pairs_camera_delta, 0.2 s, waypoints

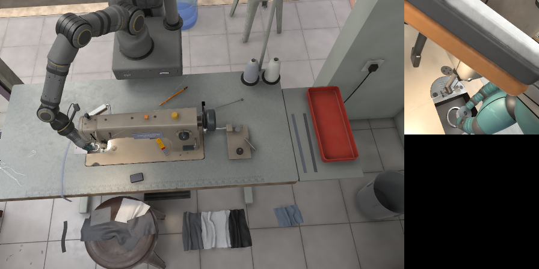R -447 42 1276, 17 27 95, 56 77 -32, 7, tips 13 26 105, 13 54 106, 5 37 57. Base. Camera 1942, -2 -42 -91

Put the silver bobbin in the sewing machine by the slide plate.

position x=+6 y=+5 z=+10 grip=-7 thumb thumb_x=+0 thumb_y=+5 thumb_z=-1 index index_x=+1 index_y=-6 index_z=-2 middle middle_x=+0 middle_y=+0 middle_z=+0 | base forward=+0 left=+0 turn_left=+0.0
